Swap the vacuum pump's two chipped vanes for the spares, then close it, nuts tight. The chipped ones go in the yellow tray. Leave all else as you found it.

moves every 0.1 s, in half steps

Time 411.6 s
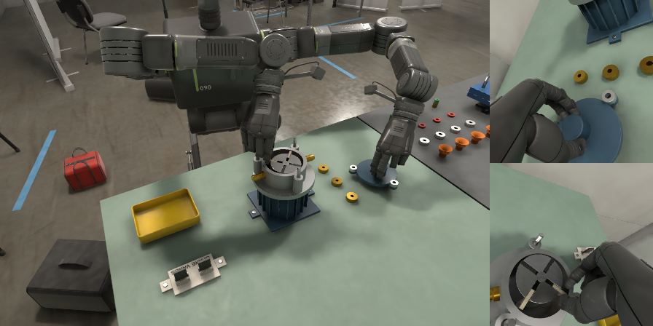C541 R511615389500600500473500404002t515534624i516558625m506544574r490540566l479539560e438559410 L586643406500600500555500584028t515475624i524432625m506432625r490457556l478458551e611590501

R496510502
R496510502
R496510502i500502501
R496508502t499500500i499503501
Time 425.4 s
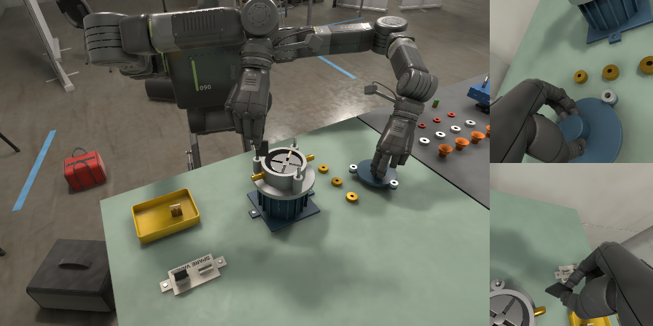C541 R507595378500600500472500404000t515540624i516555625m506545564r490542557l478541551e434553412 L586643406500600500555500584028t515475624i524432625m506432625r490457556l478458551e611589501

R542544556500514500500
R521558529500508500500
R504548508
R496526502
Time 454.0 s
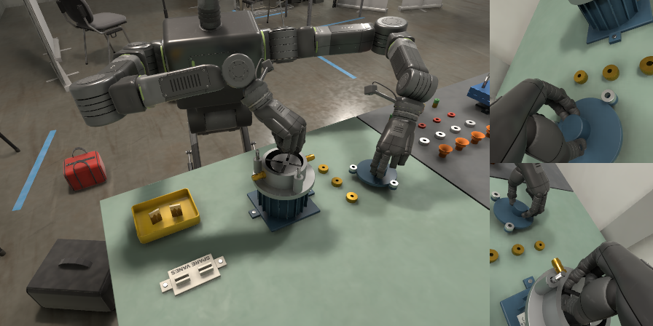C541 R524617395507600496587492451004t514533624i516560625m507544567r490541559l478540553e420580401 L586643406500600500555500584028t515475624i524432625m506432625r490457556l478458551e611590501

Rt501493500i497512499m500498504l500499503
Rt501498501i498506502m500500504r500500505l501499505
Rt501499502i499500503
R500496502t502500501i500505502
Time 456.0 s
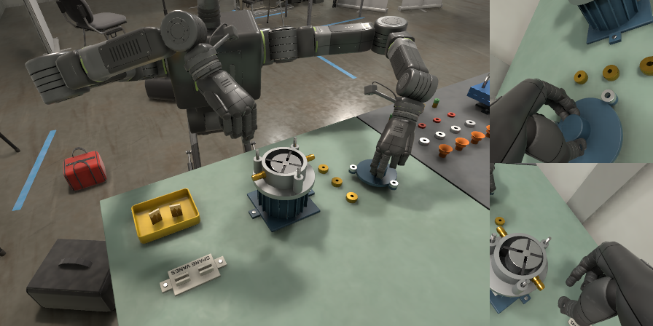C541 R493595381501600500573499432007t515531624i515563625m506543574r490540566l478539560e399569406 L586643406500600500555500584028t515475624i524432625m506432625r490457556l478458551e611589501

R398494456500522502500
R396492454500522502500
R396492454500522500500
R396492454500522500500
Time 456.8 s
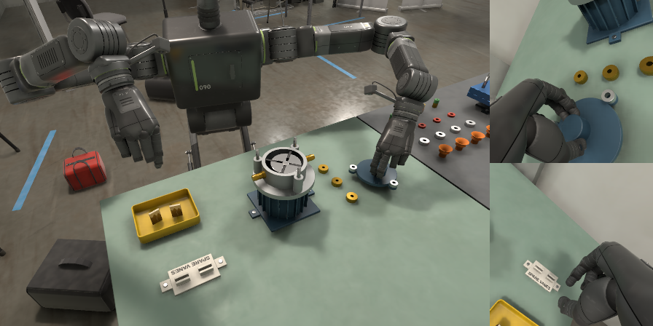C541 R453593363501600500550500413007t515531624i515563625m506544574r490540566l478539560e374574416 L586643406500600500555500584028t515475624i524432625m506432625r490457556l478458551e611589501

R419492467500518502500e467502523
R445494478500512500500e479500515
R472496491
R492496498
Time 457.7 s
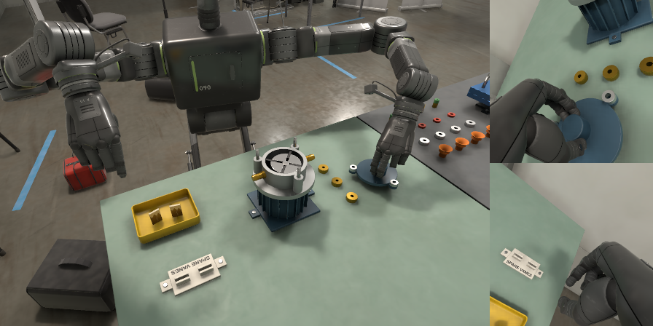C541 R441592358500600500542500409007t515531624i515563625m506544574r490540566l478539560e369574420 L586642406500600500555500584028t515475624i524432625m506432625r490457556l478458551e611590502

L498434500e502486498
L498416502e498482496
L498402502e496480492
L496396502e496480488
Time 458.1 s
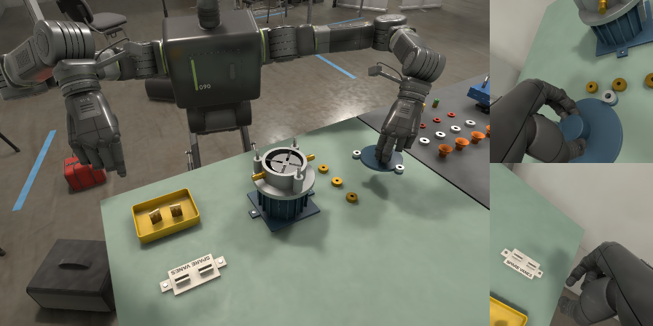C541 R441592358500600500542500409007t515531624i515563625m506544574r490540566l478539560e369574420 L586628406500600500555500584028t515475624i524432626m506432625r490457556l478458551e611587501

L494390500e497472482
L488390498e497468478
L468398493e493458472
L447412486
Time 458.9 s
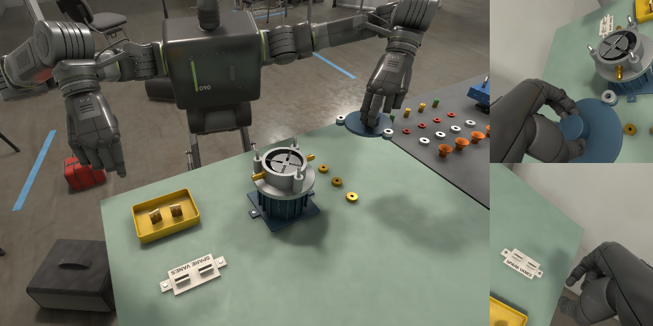C541 R441592358500600500542500409007t515531624i515563625m506544574r490540566l478539560e369574420 L568599400500600500555500584028t515475624i524432626m506432625r490457556l478458551e608573489

L397496470e480460449
L399496470e474456445
L399496470e470458443
L399498470e466462439
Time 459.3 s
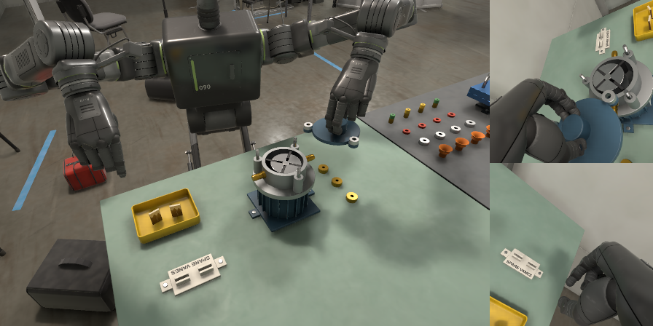C541 R441592358500600500542500409007t515531624i515563625m506544574r490540566l478539560e369574420 L548599394500600500555500584028t515475624i524432626m506432625r490457556l478458551e603565478

L399496470e460462436
L399494470e454460436
L407496474e454466440
L419498477e458472448
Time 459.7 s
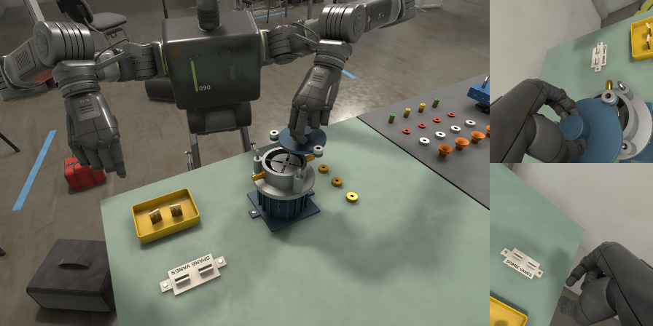C541 R441592358501600500542500409007t515531624i515563625m506544574r490540566l478539560e369574420 L528599388500600500555500584028t515475624i524432626m506432625r490457556l478458551e594557465

L445510486e471486463
L470520493e485498477
L492518500e496504492
hold
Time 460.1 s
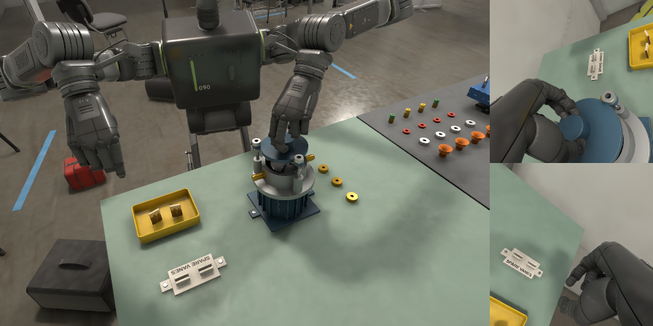C541 R441592358501600500542500409007t515531624i515563625m506544574r490540566l478539560e369574420 L520602385500600500555500584028t515475624i524432626m506432625r490457556l478458551e590556460

hold
hold
hold
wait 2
L502498502
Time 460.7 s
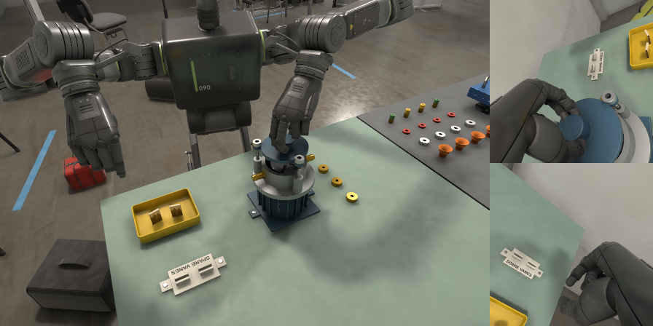C541 R441592358501600500542500409007t515531624i515563625m506544574r490540566l478539560e369574420 L520602385500600500555500584028t515475624i524432626m506432625r490457556l478458551e590556461

hold
hold
hold
L502500502500498504500
L502504502502498508500
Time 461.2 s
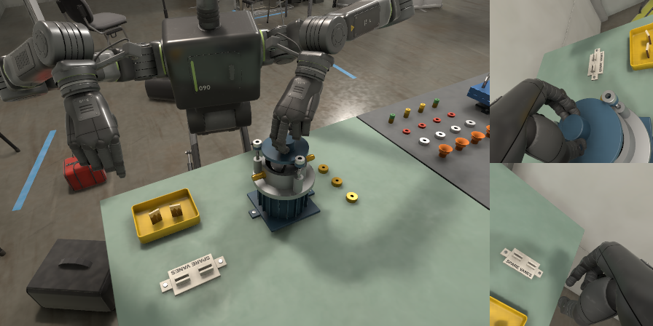C541 R441592358501600500542500409007t515531624i515563625m506544574r490540566l478539560e369574420 L521603385498600500554501584028t515475624i524432626m506432625r490457556l478458551e591556461

L502506502
L500504502
hold
hold
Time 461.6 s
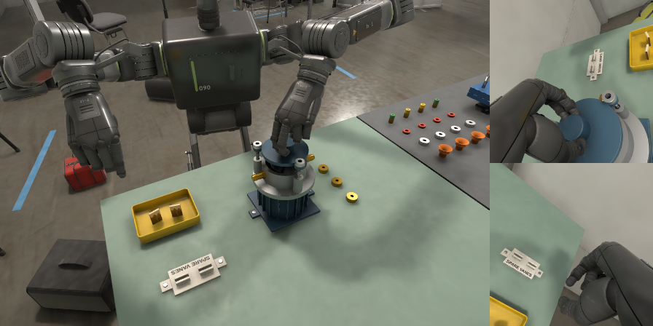C541 R441592358501600500542500409007t515531624i515563625m506544574r490540566l478539560e369574420 L521604385496600501554501584028t515475624i524432626m506432625r490457556l478458551e592558461

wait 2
L500498504
L500502504
L500506502
L500508502
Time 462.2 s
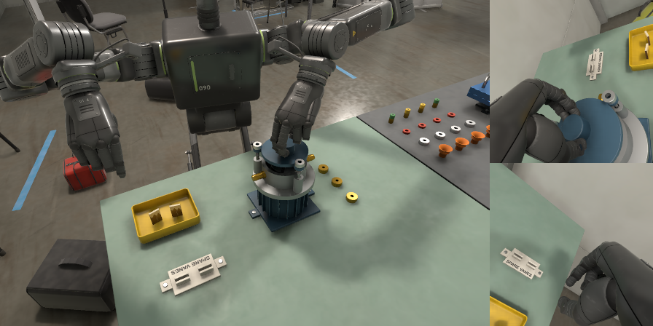C541 R441592358501600500542500409007t515531624i515563625m506544574r490540566l478539560e369574420 L521605386497600501554501584028t515475624i524432626m506432625r490457556l478458551e592558461

L500508502t503477493i498513496m500510496
L500508502
L500508502
L500508502
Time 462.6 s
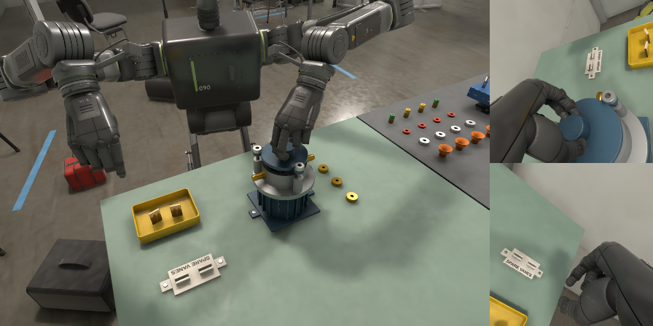C541 R441592358501600500542500409007t515531624i515563625m506544574r490540566l478539560e369574420 L521607385496600501554501584028t516475624i524432625m506432625r490457556l478458551e592559460

L500510502
L500510502
L500508502
L502506502
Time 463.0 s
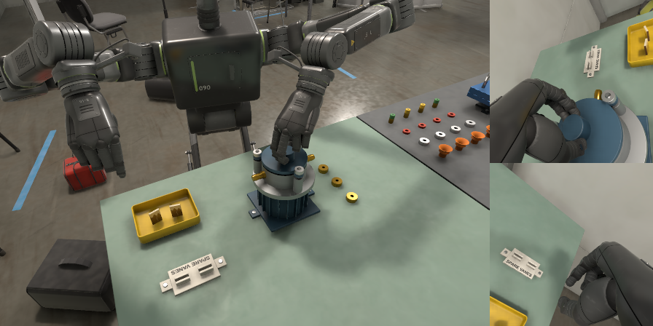C541 R441592358501600500542500409007t515531624i515563625m506544574r490540566l478539560e369574420 L521610385497600501554501584028t516475624i524432625m506432625r490457556l478458551e592560460

L502504504
L500504504
hold
hold
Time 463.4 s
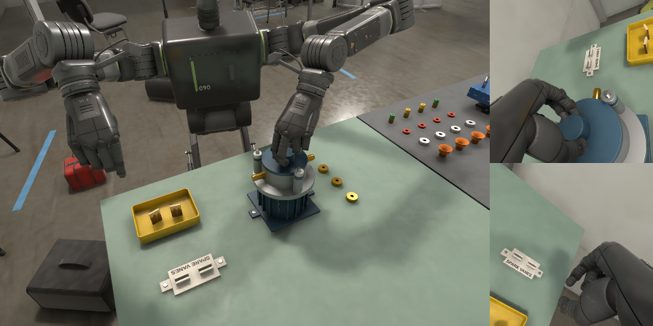C541 R441592358501600500542500409007t515531624i515563625m506544574r490540566l478539560e369574420 L521611386497600500554501584028t516475624i524432625m506432625r490457556l478458551e593560460

L500498502
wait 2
L500500502t501488497i499507498m500505498
Lt500501500i500501500m500501500
L500498502i500499500m500499500
Lt500501500i500498500m500498500
Lt500501500i500498500m500498500
Lt500502500i500497500m500497500
Lt500508500i500492500m500492500r500502504l501502502
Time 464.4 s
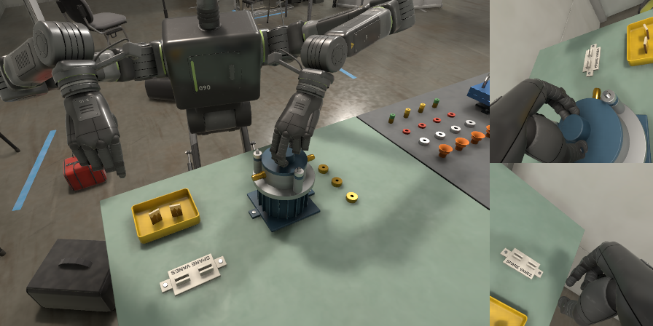C541 R441592358501600500542500409007t515531624i515563625m506544574r490540566l478539560e369574420 L521611386497600501554501584036t515479624i524428626m506428625r490457556l478458551e593560460

Li500491500m500492500r500501503l501502503
Lm500494500r500502507l500502506
Lr500500504
Lr500500504
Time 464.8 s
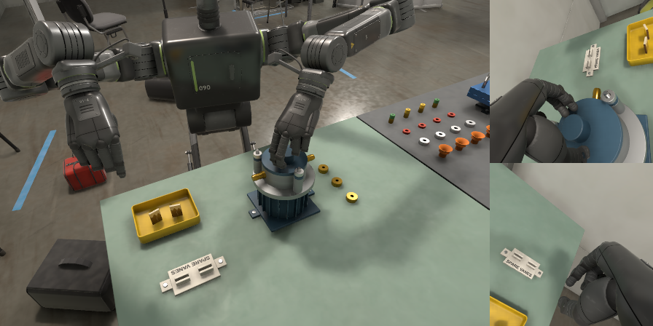C541 R441592358501600500542500409007t515531624i515563625m506544574r490540566l478539560e369574420 L521611385497600501554501584050t515486624i524421626m506421625r490459562l478461557e593560460

Lr500500502l501500502
Lr500500502
L500494502
L500488502r500501501l500500501
L500476502e496486504
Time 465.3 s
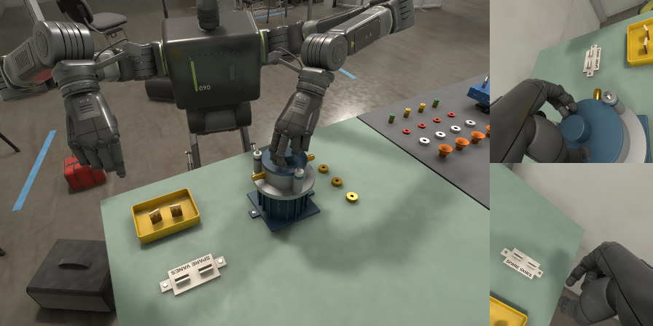C541 R441592358501600500542500409007t515531624i515563625m506544574r490540566l478539560e369574420 L521610386496600501554501584050t515486624i524420626m506421625r490459565l479461559e593560460

L500466502r500501501
L500458502
L500460502
L500462502
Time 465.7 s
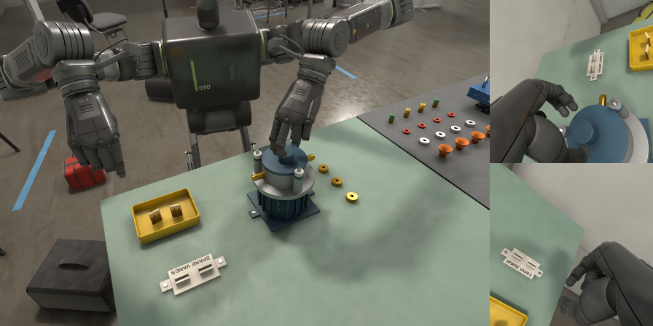C541 R441592358501600500542500409007t515531624i515563625m506544574r490540566l478539560e369574420 L521603385496600501554501584050t515486624i524420626m506421625r490460566l479461560e592557461

L500472502
hold
hold
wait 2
L500498504t500503501i499496501m500504499
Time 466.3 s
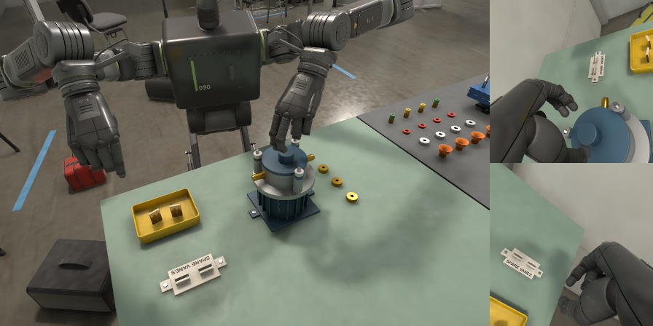C541 R441592358501600500542500409007t515531624i515563625m506544574r490540566l478539560e369574420 L521600385496600501554501584051t515486624i524420626m506421625r490460566l479461560e591557461

Lt499510501i496488501m499517489
Lt500519500i494480499m499530471
Lt500521498i493480497m500529458
Lt501516497i495487497m501514466
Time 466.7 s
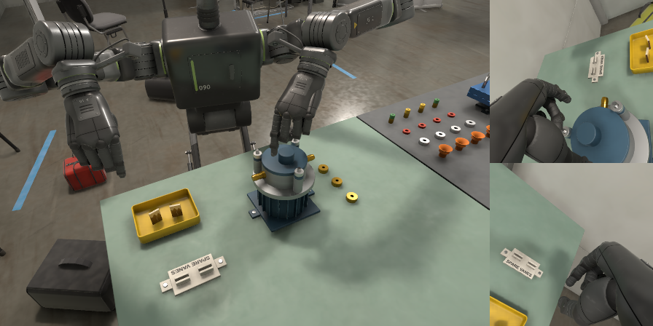C541 R441592358501600500542500409007t515531624i515563625m506544574r490540566l478539560e369574420 L521600386497600501554501584066t515507624i517397625m505455587r490460566l479461560e591557461

Lt500508498m501505481
Lm501501492
hold
hold
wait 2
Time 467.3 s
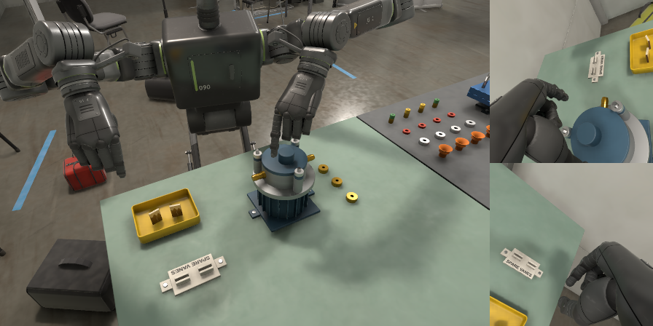C541 R441592358501600500542500409007t515531624i515563625m506544574r490540566l478539560e369574420 L521600386497600501554501584072t515512623i516395624m507456574r490460566l479461560e591557461

L530498503500494500500t500492502i499508502
L562498506500490500500t500487502i499514502
L592496510500488498500t500484501i500517501e536520547
L604496512498488498500t500488500i500512500e536520553
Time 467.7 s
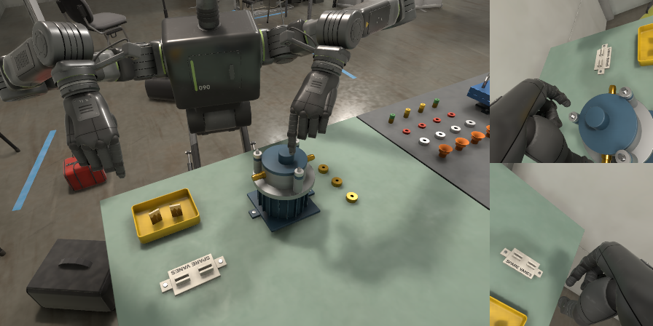C541 R441592358501600500542500409007t515531624i515563625m506544574r490540566l478539560e369574420 L531600386497600501550501587052t515500625i515409626m507456574r490460566l479461560e596559466

L610496512498486496500t500490500i500511500
L610498512500484496500t500488500i500511500
L608504512500484496500t500495500i500503500
L602514510500484496500t501488499i501510499m500500498r500500498l500500498
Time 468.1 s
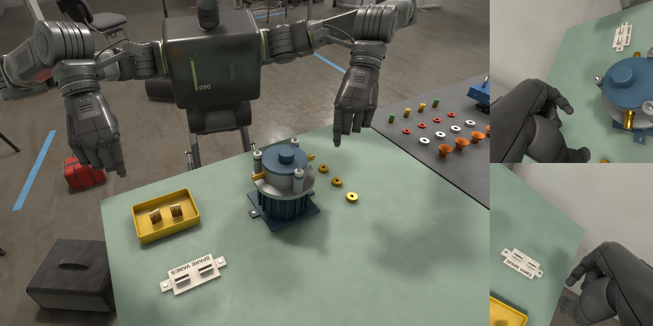C541 R441592358501600500542500409007t515531624i515563625m506544574r490540566l478539560e369574420 L552600388499600500541501591033t515487625i515421625m507456574r490460566l479461560e603565477

L582544509500488498500t500499500i500502500m499500500r499500500l501500500e521532537
L554574508t500498500r500500501e517532527
L526598505500498498500m500500501l500500501
L508604502t500499500
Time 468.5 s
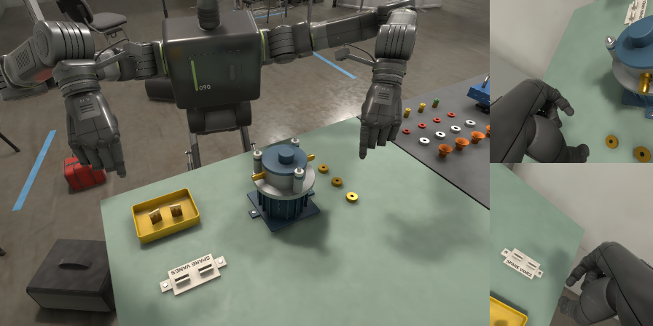C541 R441592358501600500542500409007t515531624i515563625m506544574r490540566l478539560e369574420 L565613389500600500535500594028t515483624i515424625m506457574r490460566l479461560e606572483

L500606502
L498604500
L498592502e502520494
L498570502
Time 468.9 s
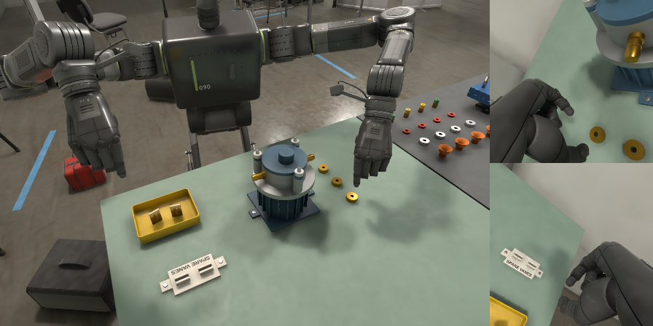C541 R441592358500600500542500409007t515531624i515563625m506544574r490540566l478539560e369574420 L565634389500600500535500594028t515483624i515423625m506457574r490460566l479461560e608578482

L498540502
hold
hold
hold
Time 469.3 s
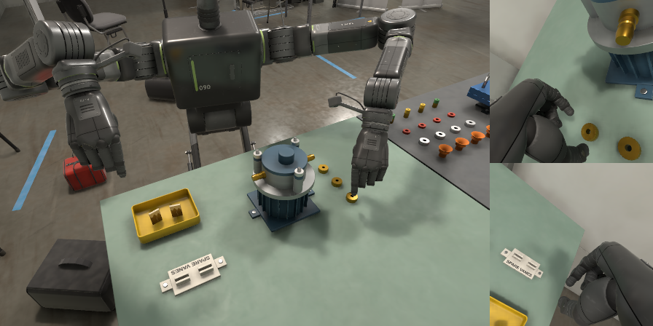C541 R441592358501600500542500409007t515531624i515563625m506544574r490540566l478539560e369574420 L565640389500600500535500594028t515483624i515423625m506457574r490460566l479461560e608579481

hold
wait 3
L494524500t500499500i500501500
L492550498t500492499i501508499m500500499r500500499l500500499
L494558498t500498500i500502500m499500500r499500500l501500500
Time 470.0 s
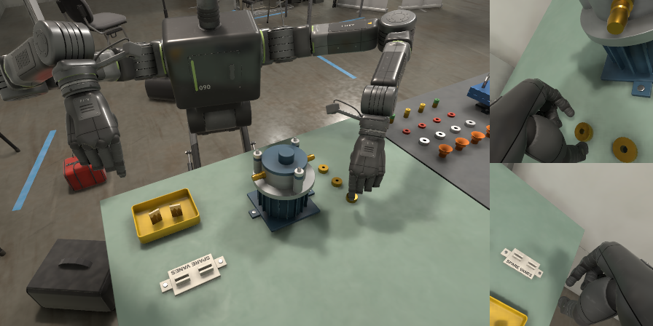C541 R441592358501600500542500409007t515531624i515563625m506544574r490540566l478539560e369574420 L564646389500600500535500594022t515479624i516428625m506457574r490460566l478461559e607580480

L498540498t500494499i500506499m500500499
L498518502t500501500i500499500m500500501
Lt500501500i500499500
hold
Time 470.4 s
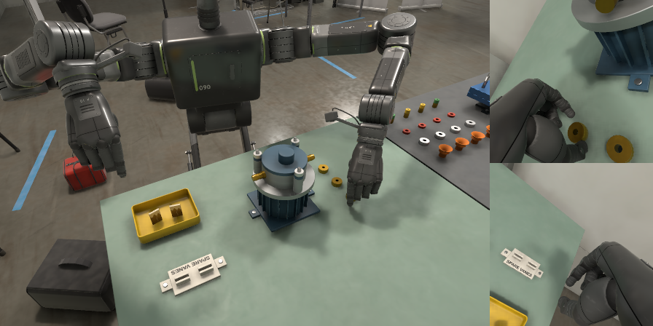C541 R441592358501600500542500409007t515531624i515563625m506544574r490540566l478539560e369574420 L564650389500600500535500594023t515480624i516427625m506457574r490460566l479461560e607582479

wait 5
Lt500499501
hold
L500496500t500502500i500497500
L500480500
L500462502
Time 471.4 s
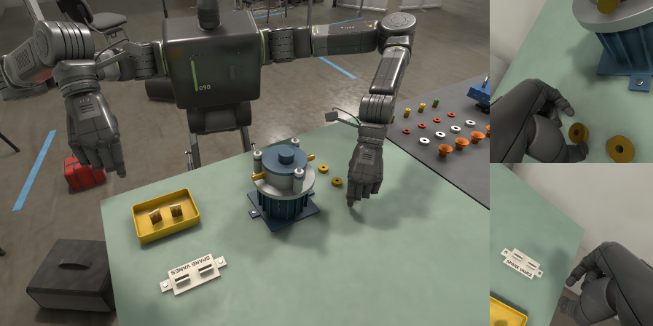C541 R441592358501600500542500409007t515531624i515563625m506544574r490540566l478539560e369574420 L564649388500600500535500594026t515482625i515425625m506457575r490460566l479461560e607582479

L500448508
L500446512
L500460510
hold
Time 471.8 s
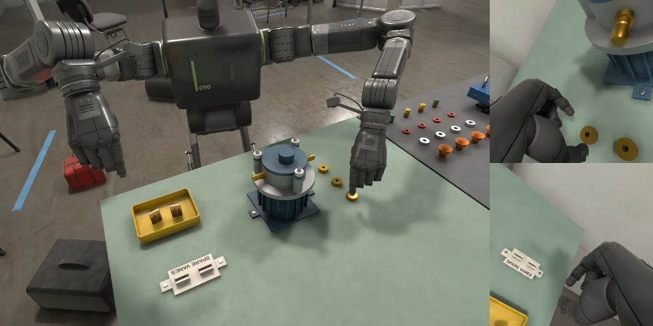C541 R441592358501600500542500409007t515531624i515563625m506544574r490540566l478539560e369574420 L564640390500600499535501594027t515482624i515424625m506457575r490460566l479461560e608580482

hold
hold
hold
L500524502t500497500i499501500
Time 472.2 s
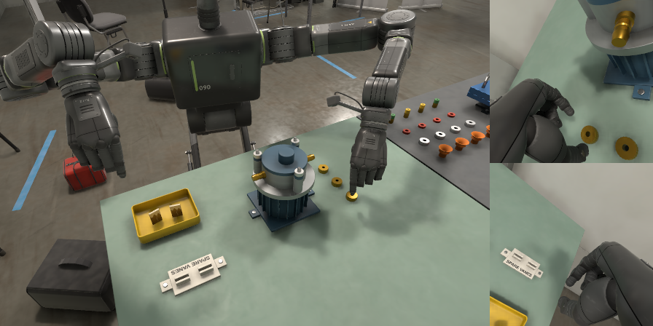C541 R441592358501600500542500409007t515531624i515563625m506544574r490540566l478539560e369574420 L564640390500600500535500594027t515482624i515424625m506457575r490460566l479461560e608580482

L500550500t500496500i500502500
L500556500t501488498i501510499m500500498r500500498l500500498
L500540500t500498500i500501500m500500499r501500500l500499500
L498520502t500503500i500499500m500500501l500500501
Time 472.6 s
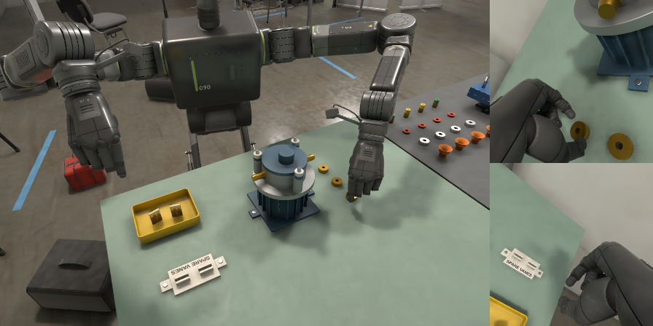C541 R441592358500600500542500409007t515531624i515563625m506544574r490540566l478539560e369574420 L565649389500600500535500594016t516475624i516430625m506457573r490460565l479461559e608583480

Li499497501m500500501r500500501l500500501
L498498502
hold
hold
Lt500494500i500506500
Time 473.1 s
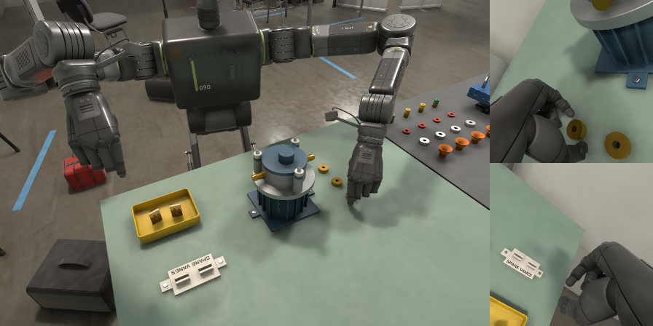C541 R441592358501600500542500409007t515531624i515563625m506544574r490540566l478539560e369574420 L564650390500600500535500594023t515480624i515427626m506457574r490460566l478461560e608583480

Lt500489500i500512500
Lt500489500i501513500
Lt500491500i501507499
Lt500498499
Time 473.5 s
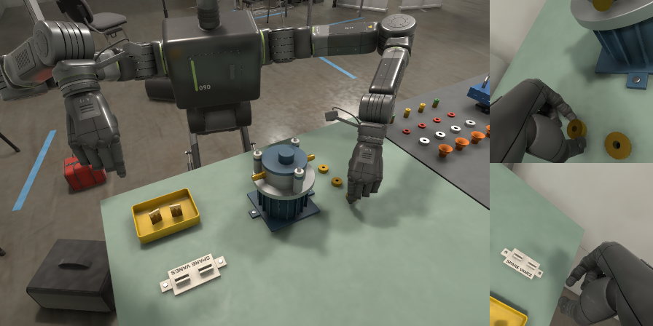C541 R441592358501600500542500409007t515531624i515563625m506544574r490540566l478539560e369574420 L564650390500600500535500594013t515473625i515434626m506457574r490460566l478461560e608583480

Lt501494498i501509497m500500498r500499498l500500498
Lt501490497i501513496m500500497r500500497l501500497
Lt501488497m500500497r500500497
L500484502500490500500t501487497i502513497m500500497r500500497l501499497
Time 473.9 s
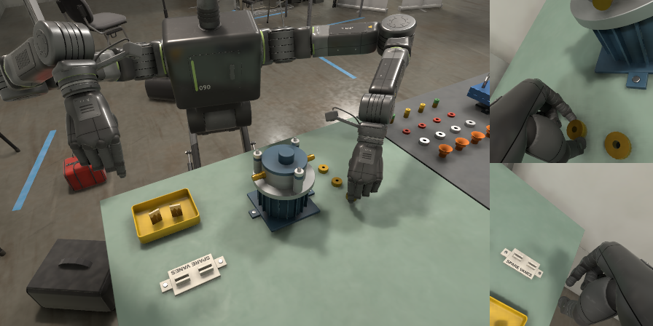C541 R441592358501600500542500409007t515531624i515563625m506544574r490540566l478539560e369574420 L564650390500600500535500594013t515474624i515436626m506456571r490460563l479461557e608583480

L500462502500472500500m500500497r500500497e500484504
L498432502500450500500m500500497r500500497l500500498e496472504
L496406502500428500500m500500497r500500497l500500498e492462494
L498388502500414500500e485452479
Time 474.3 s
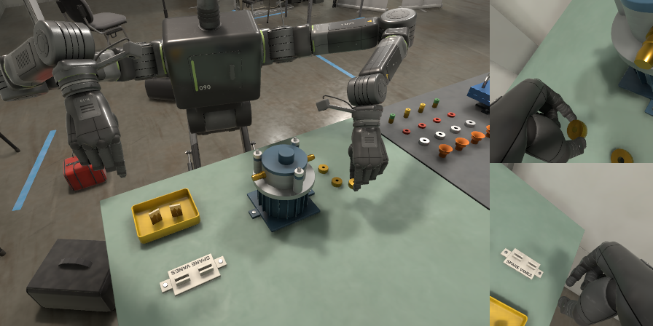C541 R441592358500600500542500409007t515531624i515563625m506544574r490540566l478539560e369574420 L564636390500600500498500600013t515474625i515436626m506456567r490460559l479460554e607579481

L498378500500406500500m500500497r500499497l500499498e475434465
L498376500500404500500e462420450
L498376500500402498500m500500497l500499498
L486384495502398498500
